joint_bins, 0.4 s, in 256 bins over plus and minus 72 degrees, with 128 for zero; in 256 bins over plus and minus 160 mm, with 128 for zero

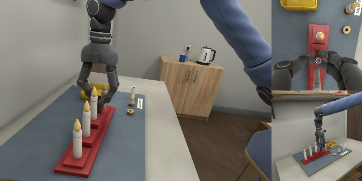R joints 135 14 -130 87 -67 45 -19, 829 -73 959, -1 0 -100, -100 8 1, 11, tips 0 -17 177, 15 15 178, -15 16 178. Torso joints 404. Camera 738 411 1198, -5 -92 -38, -99 1 12

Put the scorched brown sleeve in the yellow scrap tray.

128 128 128 128 128 128 128 0 128 131 126 128 127 127 128 126 127 128
